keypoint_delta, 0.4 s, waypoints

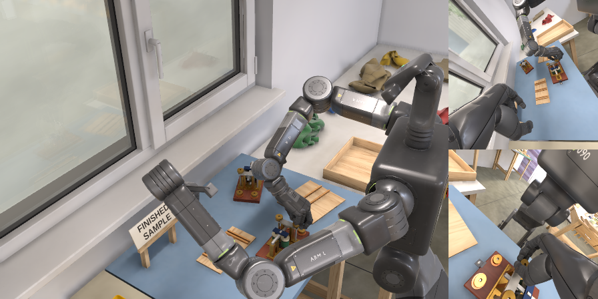R 198 1071 1205, 1 100 1, 90 0 -44, 5, tips 24 39 121, 22 56 123, 6 63 125, -10 41 61, -21 40 55. L -114 823 955, 0 100 1, -25 1 -97, 17, tips 15 -24 124, 15 -69 126, 7 -43 74, -10 -40 66, -21 -40 59. Base. Camera 1167, -2 54 84, 100 4 0

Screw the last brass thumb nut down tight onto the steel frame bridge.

R500500496510500507484500493t493497502i501501501m500495499r500501496l500500497 L499500500499501495502501504t500500500i500500500m500500499r500500500l500500500 B500500500
